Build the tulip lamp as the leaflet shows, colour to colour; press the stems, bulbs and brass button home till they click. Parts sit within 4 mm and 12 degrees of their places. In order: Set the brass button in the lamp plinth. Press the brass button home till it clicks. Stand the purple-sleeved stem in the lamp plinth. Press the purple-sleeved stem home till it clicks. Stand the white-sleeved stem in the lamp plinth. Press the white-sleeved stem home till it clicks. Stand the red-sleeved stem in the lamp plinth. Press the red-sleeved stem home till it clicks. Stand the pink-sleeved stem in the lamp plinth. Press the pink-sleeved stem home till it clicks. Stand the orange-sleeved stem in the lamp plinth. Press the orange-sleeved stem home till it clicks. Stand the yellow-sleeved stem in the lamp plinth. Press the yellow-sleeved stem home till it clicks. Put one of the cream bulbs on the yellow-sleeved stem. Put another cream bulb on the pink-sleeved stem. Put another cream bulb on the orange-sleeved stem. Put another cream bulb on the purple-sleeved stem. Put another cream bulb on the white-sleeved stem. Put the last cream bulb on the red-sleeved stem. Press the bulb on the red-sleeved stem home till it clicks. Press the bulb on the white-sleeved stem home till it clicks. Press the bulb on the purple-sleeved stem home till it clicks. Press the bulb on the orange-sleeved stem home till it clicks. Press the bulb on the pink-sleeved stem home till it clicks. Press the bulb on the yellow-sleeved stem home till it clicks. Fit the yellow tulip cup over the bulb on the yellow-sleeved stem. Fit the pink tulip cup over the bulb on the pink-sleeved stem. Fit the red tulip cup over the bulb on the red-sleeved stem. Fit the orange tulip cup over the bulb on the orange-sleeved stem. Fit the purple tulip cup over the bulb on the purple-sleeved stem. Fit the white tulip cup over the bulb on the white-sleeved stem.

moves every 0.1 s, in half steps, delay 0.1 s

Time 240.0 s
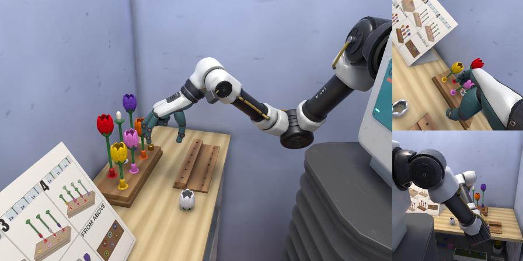C529 R484608425486599498404486475071t515504624i524589625m506589625r490540566l479539560e579604442

R562564422498470499500
R557568430497470500500
R548574438497470500500
R534566458498474499500
R517550477500480500500
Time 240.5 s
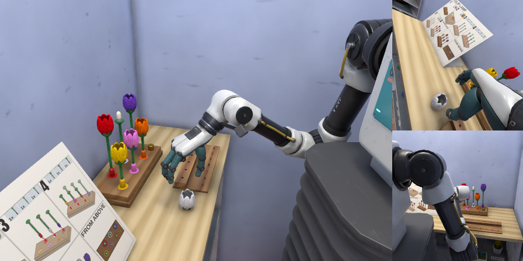C529 R499626408487599493414486451071t515504624i524589625m507589625r490540566l479539560e596612427

R505530494500488500500
R500514500
hold
hold
hold
R500508497t500507500i500495500m500495500
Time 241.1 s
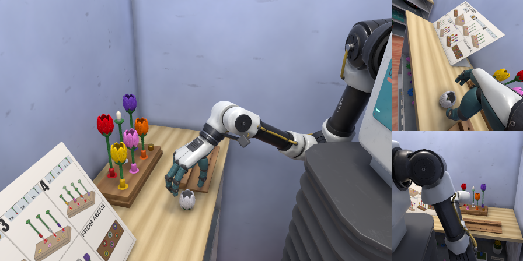C529 R500632407488599492418486445071t515504624i524589625m506589625r490540566l479539560e599612427

R500522497
R501532498501500498500i500495500m500495500
R501534498t500503500i500499500m500499500
R501530498t500504500i500498500m500498500r500500498l500500498
R500524497t500502500r501500500l500500499
